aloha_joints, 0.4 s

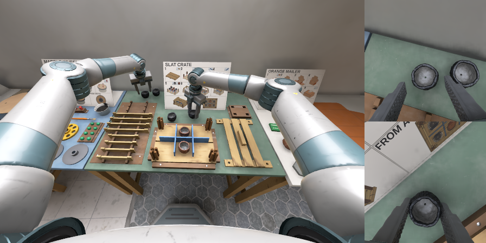R joints 83 18 -92 76 -96 84 -72, 691 -70 22, 0 0 -100, -76 -65 0, 55. L joints 92 21 -110 50 -95 63 -124, 883 275 64, 34 14 -93, 38 -93 0, 72. Torso joints 688. Base. Head 0 49. Camera 136 1 586, 66 0 -75, 0 -100 0
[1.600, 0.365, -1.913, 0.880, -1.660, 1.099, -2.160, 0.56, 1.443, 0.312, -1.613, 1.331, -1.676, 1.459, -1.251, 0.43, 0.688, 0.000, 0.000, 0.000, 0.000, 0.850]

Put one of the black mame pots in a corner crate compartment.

[1.600, 0.365, -1.913, 0.880, -1.660, 1.099, -2.159, 0.56, 1.457, 0.315, -1.607, 1.340, -1.665, 1.474, -1.246, 0.35, 0.688, 0.000, 0.000, 0.000, -0.001, 0.850]
